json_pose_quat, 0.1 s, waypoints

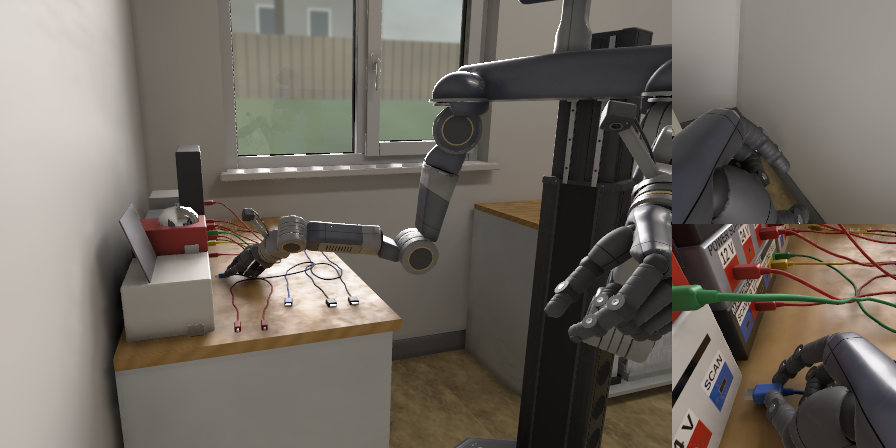R 461 -598 770, 60 -36 -71, -51 -86 0, 0, tips 27 51 116, 24 76 126, 6 43 74, -10 40 66, -21 39 60. L 526 265 995, 56 -47 -68, -65 -76 -1, 18, tips 15 -24 124, 15 -71 125, 6 -43 74, -10 -40 66, -21 -39 60. Base. Camera 934 437 1175, -60 -76 -23, -79 62 0
{"right": {"position": [0.461, -0.598, 0.770], "rotation": [0.101, 0.892, -0.247, 0.366], "gripper": 0.000, "thumb": [0.027, 0.051, 0.116], "index": [0.024, 0.076, 0.126], "middle": [0.006, 0.043, 0.074], "ring": [-0.010, 0.040, 0.066], "little": [-0.021, 0.039, 0.060]}, "left": {"position": [0.526, 0.265, 0.995], "rotation": [0.134, 0.861, -0.317, 0.374], "gripper": 0.018, "thumb": [0.015, -0.024, 0.124], "index": [0.015, -0.071, 0.125], "middle": [0.006, -0.043, 0.074], "ring": [-0.010, -0.040, 0.066], "little": [-0.021, -0.039, 0.060]}, "base": [0.000, 0.000, 0.000]}

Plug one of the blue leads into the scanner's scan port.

{"right": {"position": [0.464, -0.595, 0.770], "rotation": [0.118, 0.879, -0.285, 0.365], "thumb": [0.026, 0.066, 0.107], "index": [0.022, 0.058, 0.123]}, "left": {"position": [0.526, 0.266, 0.995], "gripper": 0.019, "middle": [0.006, -0.044, 0.074], "ring": [-0.010, -0.040, 0.065]}, "base": [0.000, 0.000, 0.001]}
